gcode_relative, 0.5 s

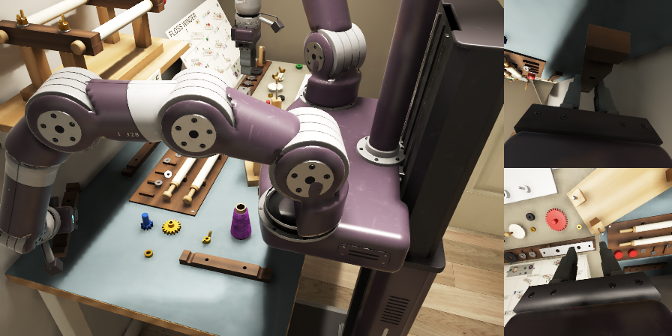R 312 -419 199, -1 0 -100, 0 100 0, 43. L 576 144 62, 32 -71 -63, 92 40 2, 27. Base. Camera 24 639 700, 19 -76 -63, -97 -26 1

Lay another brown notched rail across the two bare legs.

T1 G91 G1 X-0.2 Y0.4 Z0.3
T2 G91 G1 X-90.0 Y47.7 Z16.6 A10.6 B-0.3 C23.6 S16.9
